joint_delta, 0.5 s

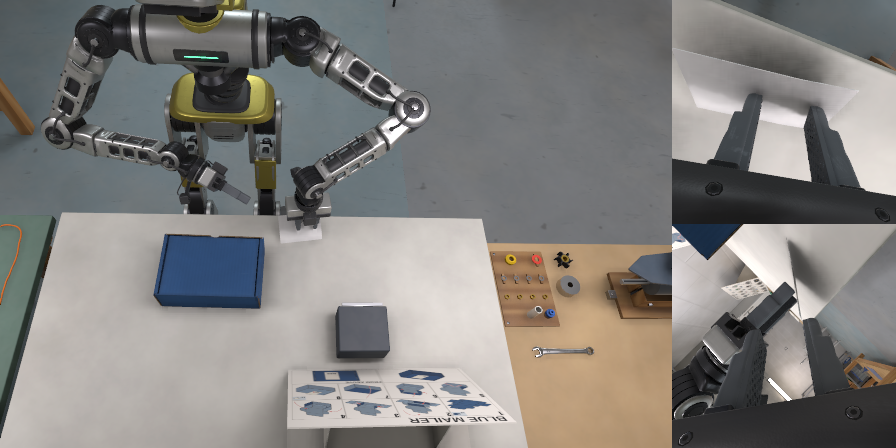R joints 18 35 -74 123 0 -25 146, 289 82 85, 39 86 -33, -55 -7 -84, 30. L joints 62 63 -89 120 67 -77 -112, 339 246 41, 0 0 -100, -13 99 0, 34. Torso joints 444. Base. Camera 944 202 1176, -47 10 -88, 3 100 9

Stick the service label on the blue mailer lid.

R475389512371471536486500 L500499500500500500501501 B500500500
